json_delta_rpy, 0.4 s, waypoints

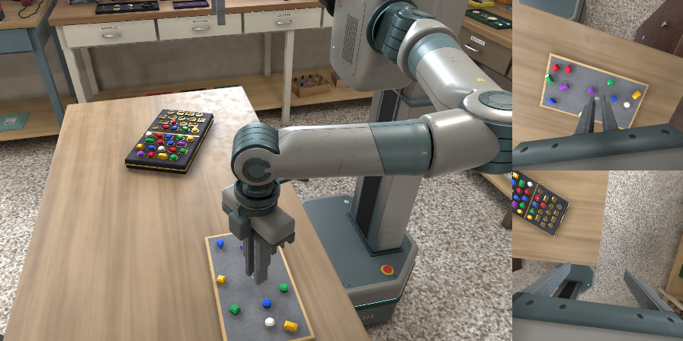R 459 -247 259, 0 0 -100, 0 -100 0, 128. L 518 612 49, 0 0 -100, -46 89 0, 14. Base. Camera 615 1064 629, -17 -78 -60, -98 21 0

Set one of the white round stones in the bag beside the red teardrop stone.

{"right": {"position": {"x": 0.4, "y": -0.3, "z": -0.3}, "rotation": {"roll": 0.1, "pitch": 0.0, "yaw": 0.0}}, "left": {"position": {"x": 48.5, "y": -160.3, "z": 21.3}, "rotation": {"roll": 0.3, "pitch": 0.2, "yaw": -13.8}, "grip": 0.00}}
